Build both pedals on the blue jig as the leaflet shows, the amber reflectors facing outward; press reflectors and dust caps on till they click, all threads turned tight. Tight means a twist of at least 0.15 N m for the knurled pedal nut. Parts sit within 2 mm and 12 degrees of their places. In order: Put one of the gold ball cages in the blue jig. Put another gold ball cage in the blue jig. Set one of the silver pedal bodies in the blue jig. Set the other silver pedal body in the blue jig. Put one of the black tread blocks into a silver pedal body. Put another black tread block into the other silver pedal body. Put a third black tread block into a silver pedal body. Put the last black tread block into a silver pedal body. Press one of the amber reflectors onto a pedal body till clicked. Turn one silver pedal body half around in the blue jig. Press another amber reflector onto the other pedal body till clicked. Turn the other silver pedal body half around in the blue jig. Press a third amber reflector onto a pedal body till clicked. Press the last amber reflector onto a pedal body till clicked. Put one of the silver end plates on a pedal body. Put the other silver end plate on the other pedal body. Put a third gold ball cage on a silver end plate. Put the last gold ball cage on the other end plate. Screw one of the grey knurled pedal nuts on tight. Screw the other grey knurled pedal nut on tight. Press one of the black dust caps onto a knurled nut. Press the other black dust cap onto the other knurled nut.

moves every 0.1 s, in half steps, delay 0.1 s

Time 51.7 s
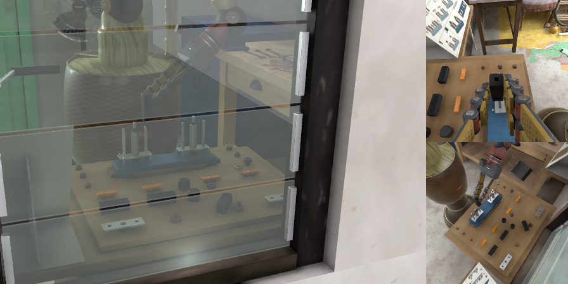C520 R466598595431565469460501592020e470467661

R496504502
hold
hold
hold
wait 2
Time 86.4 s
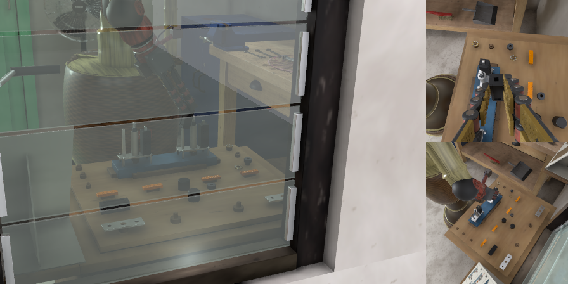C520 R483599593549582529551499414020e438467646

R478482536515518474500
R483494530510514479500
R490512521506508487500
R495520511503504492500
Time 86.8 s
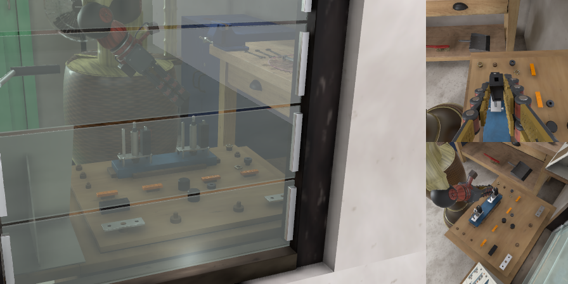C520 R479596600567568528540499408020e431468646

R497516506
hold
hold
hold
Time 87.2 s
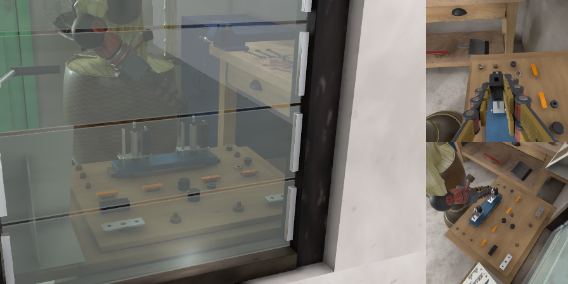C520 R478599601570566528538499408020e430470644

hold
hold
hold
hold
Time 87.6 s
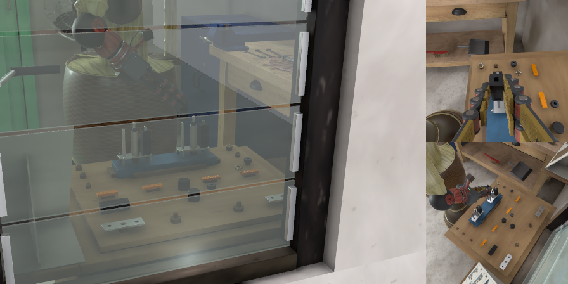C520 R478599601570566528538499408020e430470644

hold
R502496502
R504496502
hold
hold
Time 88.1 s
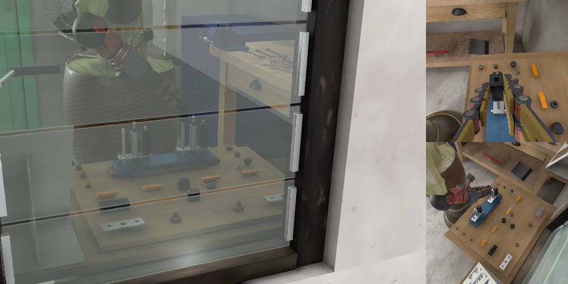C520 R479599601570566528538499408020e430470644

hold
R498500502502500498500
R498504502502500496500
R498506500
R500508502
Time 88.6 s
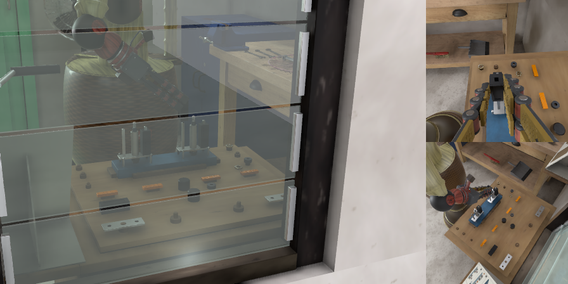C520 R479600601570565529538500408020e430471643

R500506502
R500506504
hold
hold
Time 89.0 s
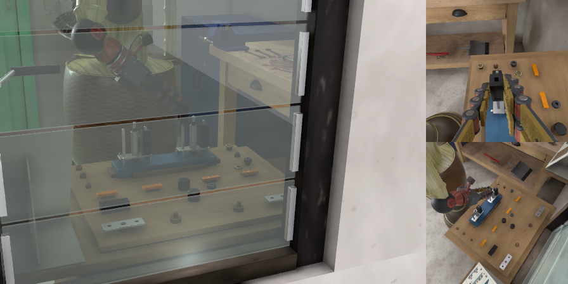C520 R478602601571564529538500408020e430472642

hold
R500516502
R500538502
R500558502502500500500
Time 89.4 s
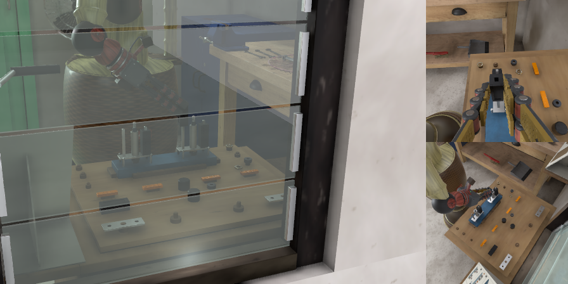C520 R478604601571564529538499408020e430473641

R500562502
R500552504
R500538502
R500522504
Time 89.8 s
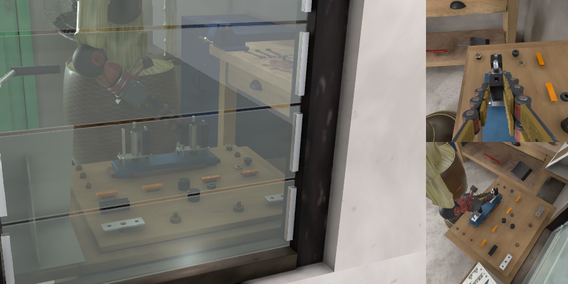C520 R479616601571564530538501408020e430481633

R500516504
R500506502
hold
hold
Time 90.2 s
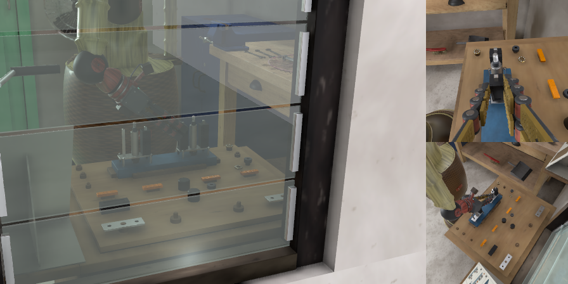C520 R478619601571564529538500408020e430483631

R500496502500500500511
hold
hold
hold
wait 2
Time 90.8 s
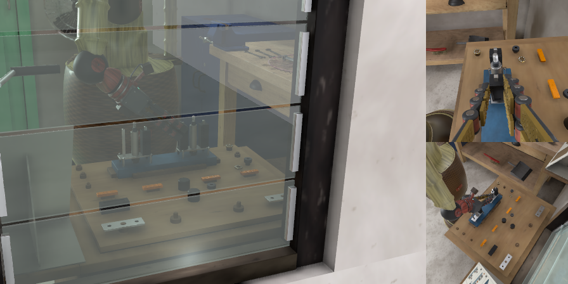C520 R478619601571564529538500408022e430483631

hold
hold
R498494502
R490476499
R481458492498500502500
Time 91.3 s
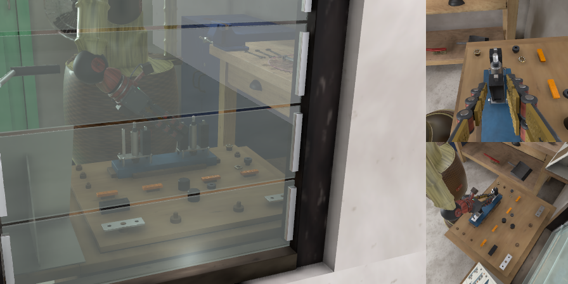C520 R478619601571564530538500408031e429483631

R478454477495500511500
R480464464491500523500
R483484450486500531500
R484506446484498534500
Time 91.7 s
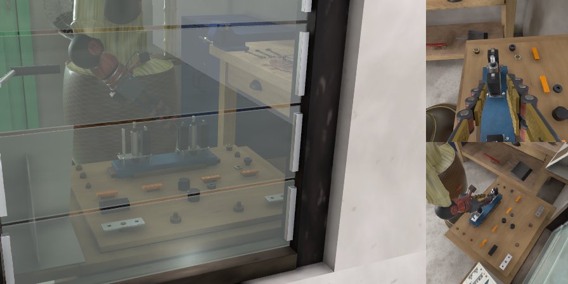C520 R474612596566570527538500407031e429476636

R482518444484498536500
R480518443484500536500
R480516443484500536500
R480518445484500536500
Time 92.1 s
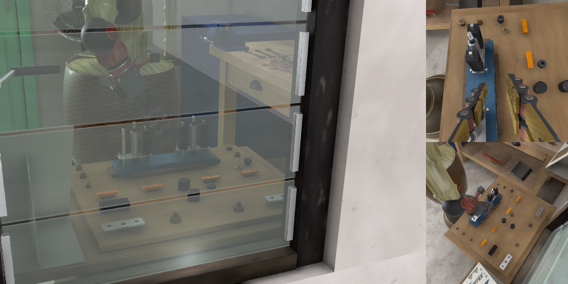C520 R470614585546586519538500408031e434474638

R480518443484498536500
R480516441484498536500
R480516443482500538500
R478518443482500538500
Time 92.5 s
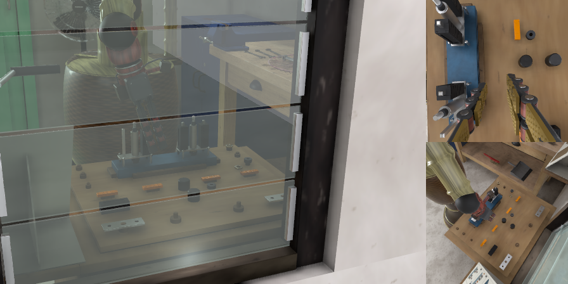C520 R466618573523597510539501408031e440474636

R480518445482500536500
R480516443484500536500
R480516441484500536500
R478518443484498538500
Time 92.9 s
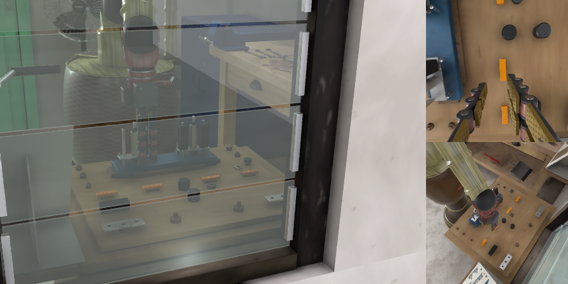C520 R462622561498600499538500408031e447477632

R478518445482498538500
R478516445482498538500
R480514443482500536500
R480516445482500536500
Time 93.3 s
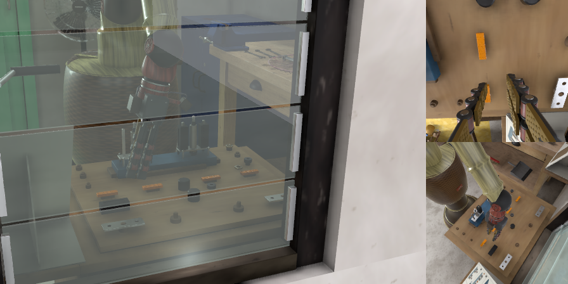C520 R458626549473596489539500408031e454485627

R481514452484500532500
R484512460487498529500
R487506470490498521500
R490506483492500515500
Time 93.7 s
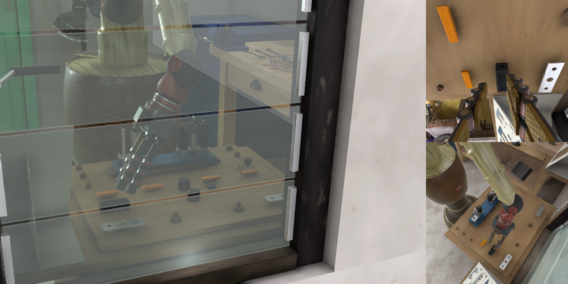C520 R455629538453586480539500408031e461495622

hold
R496500502
hold
hold
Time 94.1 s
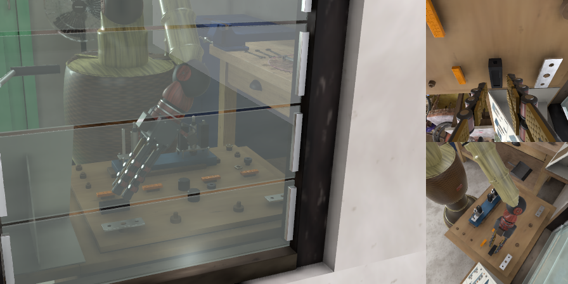C520 R453630536447582478539499408031e463498620

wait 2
R498498500
hold
R498498502
hold
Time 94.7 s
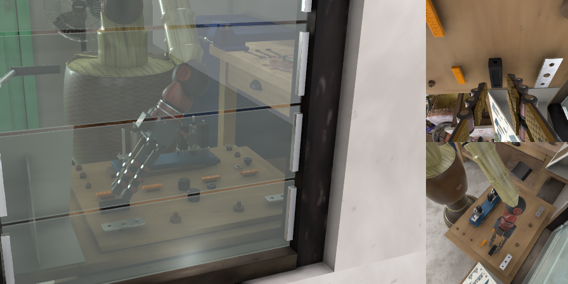C520 R453630536447582477539499408031e462499620

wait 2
R498510502
R498522504500498500500
R498530504
R500526502
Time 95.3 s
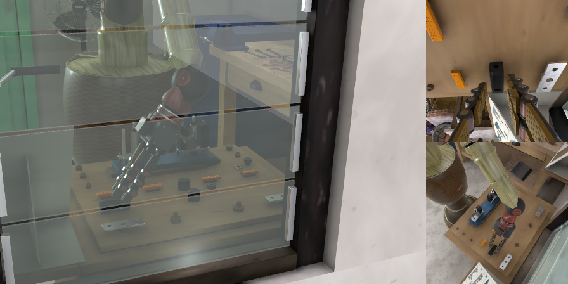C520 R453633536447582477539500408031e463500620

R500520504
R498512504
R498502502
hold
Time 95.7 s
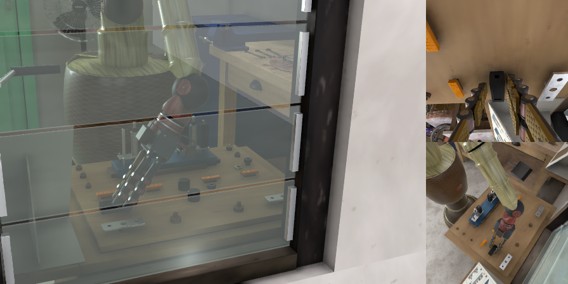C520 R453638536447582477539500408031e463503618

hold
R500496502500500500469
hold
hold
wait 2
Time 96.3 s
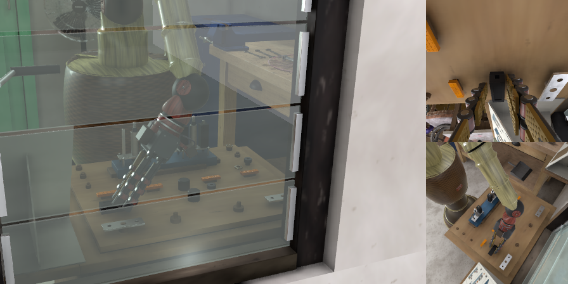C520 R453638536447582477539500408028e463503618

hold
hold
hold
hold
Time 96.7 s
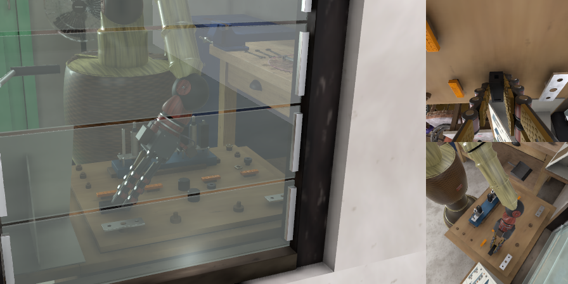C520 R453638536447582477539500408021e463503618

hold
hold
hold
R495476511500500496500
R491452527503500490500
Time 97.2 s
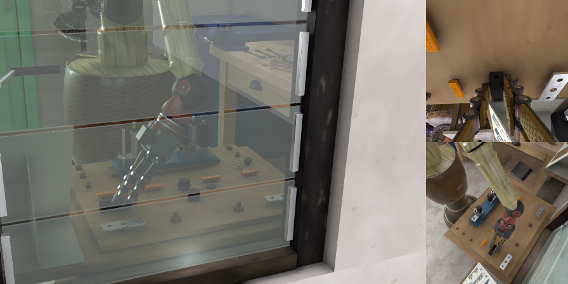C520 R453637536448582477539500408020e463503618

R484432555508500481500
R477430582513500473500
R473430594516500468500
R473430594518500466500
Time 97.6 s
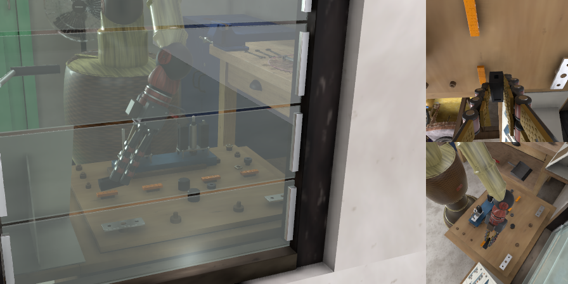C520 R450625548460590481540498408020e456488627

R474432590518502466500
R476436588518502466500
R479444578518500464500
R482450566520500462500
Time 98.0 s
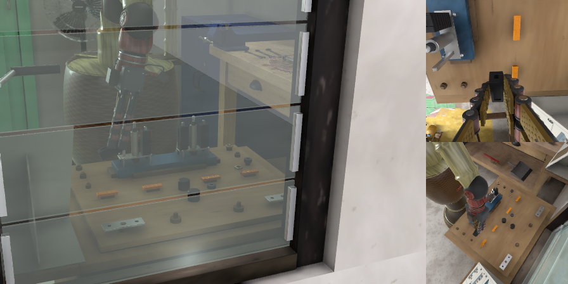C520 R445612566483598490540498408020e444470642

R486460553520500462500
R489468543520500462500
R492474535518500462500
R495478530518500462500
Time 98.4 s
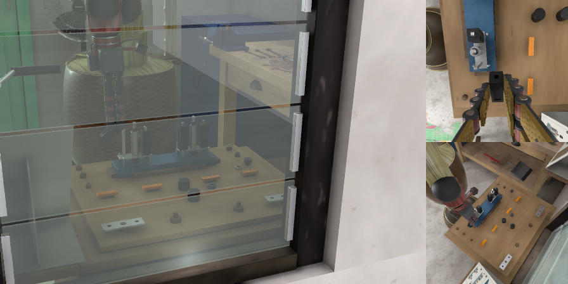C520 R443605577509600503540499408020e434463649

R497480524518498462500
R498484520518498462500
R498486516516500462500
R498488514516500462500
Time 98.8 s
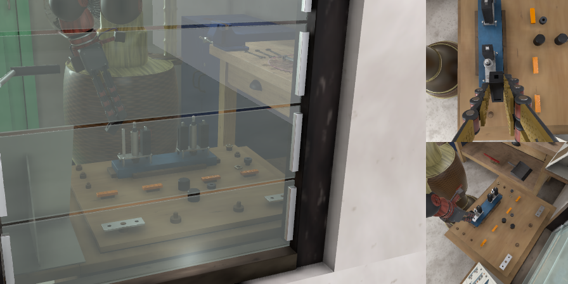C520 R442602581534593514540499409020e426464647

R500488514516500462500
R500488514518498462500
R500488514518500462500
R500490514516500462500
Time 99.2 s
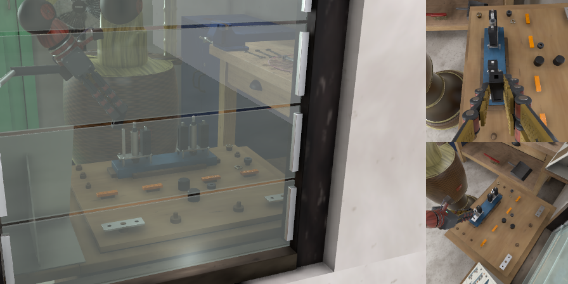C520 R442600583557579524541499409020e418469639

R501492512514500465500
R501498512513500471500
R499506508510500479500
R501512508506500487500
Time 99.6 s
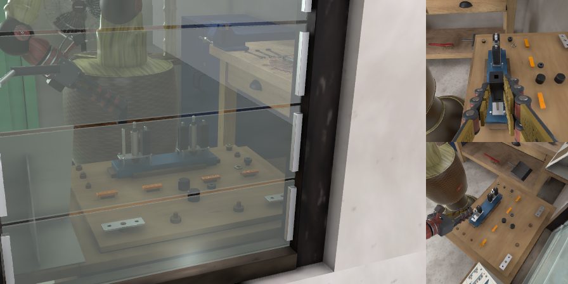C520 R441599585572562531540499409020e411477632

R501508506
hold
hold
hold
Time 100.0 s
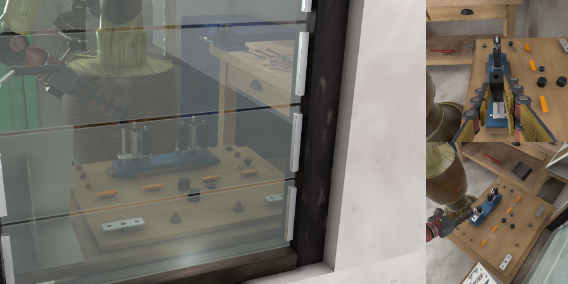C520 R441601586575558532540498409020e408481629

hold
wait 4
R504496502
hold
hold
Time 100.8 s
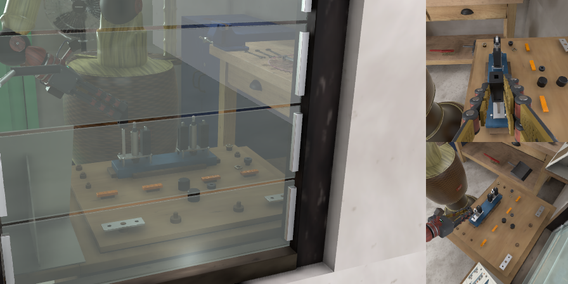C520 R442601586575558532540498409020e409481629

R500496504
hold
hold
R500500502502498498500
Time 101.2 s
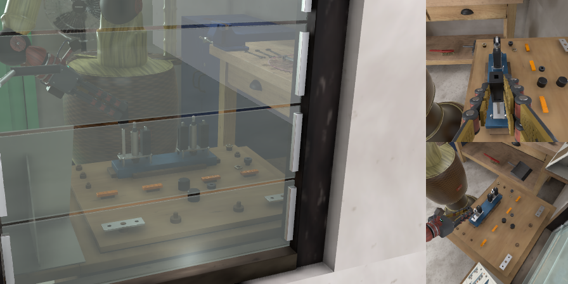C520 R442601586575558532540498409020e409481629

R498502500
R498506500
R500506500
R502506504
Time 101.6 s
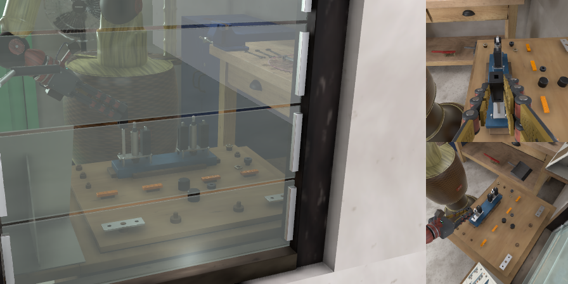C520 R441602585575557534541499409020e408483627

R502504504
hold
R500500502
hold
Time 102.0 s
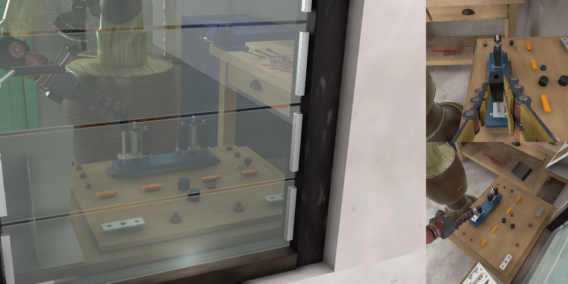C520 R441603585575557533541499409020e408483627

hold
R500516502
R502538502
R502556502
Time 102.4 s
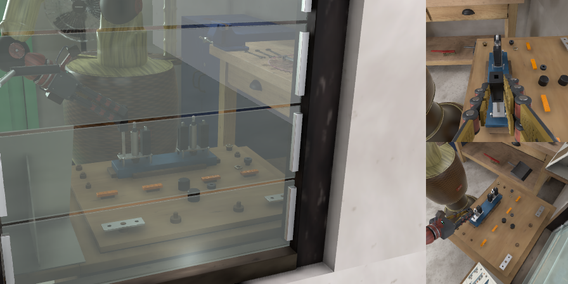C520 R441605585575557533541499409020e408484626

R500560502
R500552504
R500538504
R500524504
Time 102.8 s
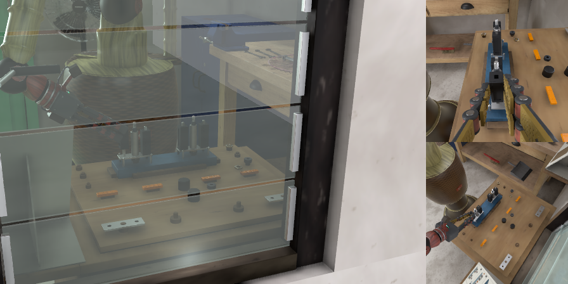C520 R441617585575557534541499409020e406493621

R500516504
R500506502
hold
hold
